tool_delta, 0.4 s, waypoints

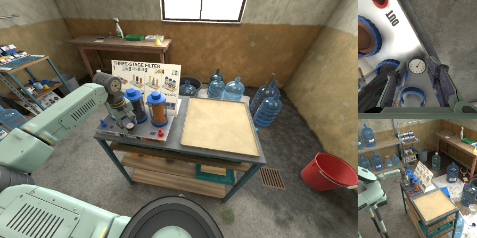R -249 478 442, 2 99 11, -66 9 -74, 52. Camera 556, 0 70 71, 100 0 0

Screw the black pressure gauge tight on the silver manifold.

R500500500500500398500
